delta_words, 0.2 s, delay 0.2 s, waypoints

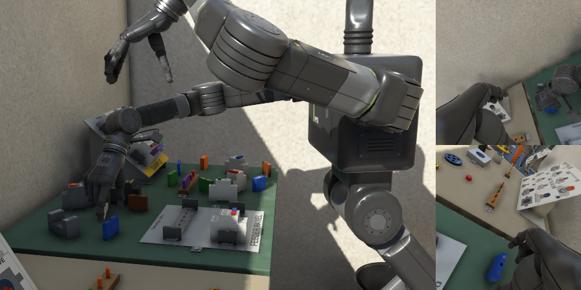R -253 391 950, 0 100 0, -30 0 -95, 49, tips 15 3 124, 15 90 126, 6 43 74, -10 40 66, -22 39 59. L -160 70 898, 0 100 0, 100 0 5, 96, tips 15 12 123, 21 -106 124, 4 -106 125, -13 -107 122, -28 -104 102. Base. Camera 458, 0 23 97, 100 -1 0

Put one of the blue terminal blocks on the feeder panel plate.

R down 12 near 2 tipaway 0 close 7t500505500i499496500m500500500r500500500l501500500 L near 1 tipaway 0 B500500500
